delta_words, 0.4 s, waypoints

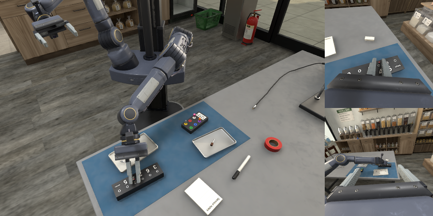R -412 324 773, 65 22 -72, -74 3 -67, 110. L -124 651 350, 10 62 -78, -99 0 -13, 15. Camera 701, -3 68 73, 100 4 0

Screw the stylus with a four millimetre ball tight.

R left 1 tipaway 0 L left 1 down 1 away 1 ccw 15 close 6
